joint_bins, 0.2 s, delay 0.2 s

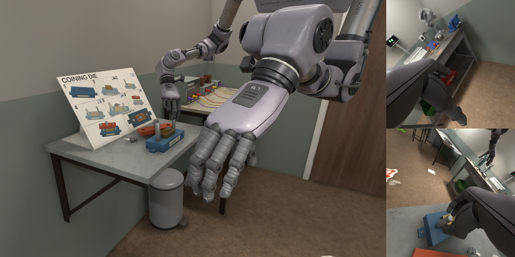R joints -26 39 111 74 -64 -74, 274 -327 105, 4 4 -100, 26 96 5, 29, tips 15 25 124, 22 69 125, 5 68 126, -11 40 66, -27 38 59. L joints 14 1 100 1 -76 0, 550 275 233, 0 0 -100, -100 0 0, 96, tips 15 12 123, 26 -105 124, 5 -106 125, -16 -106 122, -40 -102 103. Torso joints 687. Base. Camera 773 487 417, -56 -75 -36, -81 58 4

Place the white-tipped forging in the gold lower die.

167 109 96 119 94 113 97 128 128 128 128 128 128 128 128 128 128 128 128 128 128 128 127 127 128 127 128 128 255 128 128 128 128 128 128 128 128 128 128 128 128 128 128 128 128 128 128 128
